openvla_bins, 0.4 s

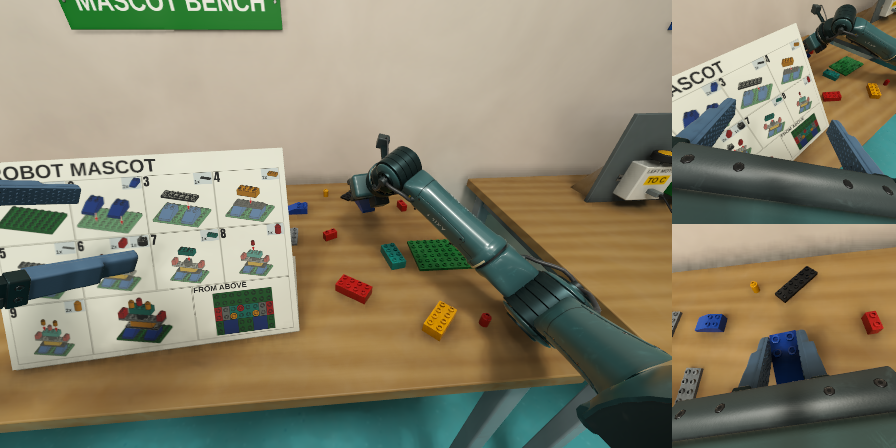R 65 -71 688, -21 12 97, 96 -16 23, 30. L -245 2 278, 46 -10 88, 76 57 -33, 110. Base. Camera 415, 0 -82 -57

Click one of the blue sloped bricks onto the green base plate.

170 161 81 128 145 139 1 128 128 128 128 128 128 255 128 128 128
